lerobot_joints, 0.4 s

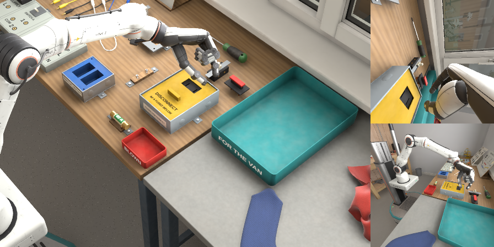R joints -7 32 81 -85 54 23, 810 -104 108, 3 -74 -67, 100 -3 8, 12, tips 21 42 176, 22 90 178, 9 61 105, -14 57 94, -30 55 85. Torso joints 342. Base. Camera -127 -1044 1394, 44 49 -75, 75 -67 0
{"j1.pos": -7.1, "j2.pos": 31.5, "j3.pos": 81.3, "j4.pos": -85.0, "j5.pos": 54.3, "j6.pos": 22.6, "grip.pos": 9, "thumb_x.pos": 21.4, "thumb_y.pos": 42.4, "thumb_z.pos": 176.5, "index_x.pos": 21.9, "index_y.pos": 90.2, "index_z.pos": 177.9, "middle_x.pos": 8.6, "middle_y.pos": 61.5, "middle_z.pos": 105.5, "ring_x.pos": -13.8, "ring_y.pos": 57.0, "ring_z.pos": 93.5, "little_x.pos": -30.2, "little_y.pos": 55.5, "little_z.pos": 84.7, "t1.pos": 342.4, "forward.pos": 0.0, "left.pos": 0.0, "turn_left.pos": 0.0}

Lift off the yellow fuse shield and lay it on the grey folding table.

{"j1.pos": -11.1, "j2.pos": 18.2, "j3.pos": 100.4, "j4.pos": -88.6, "j5.pos": 53.7, "j6.pos": 31.6, "grip.pos": 6, "thumb_x.pos": 21.3, "thumb_y.pos": 44.5, "thumb_z.pos": 176.3, "index_x.pos": 22.0, "index_y.pos": 88.2, "index_z.pos": 178.0, "middle_x.pos": 8.6, "middle_y.pos": 62.5, "middle_z.pos": 105.5, "ring_x.pos": -14.8, "ring_y.pos": 57.1, "ring_z.pos": 93.5, "little_x.pos": -30.3, "little_y.pos": 55.8, "little_z.pos": 84.7, "t1.pos": 342.4, "forward.pos": 0.1, "left.pos": 0.1, "turn_left.pos": 0.0}
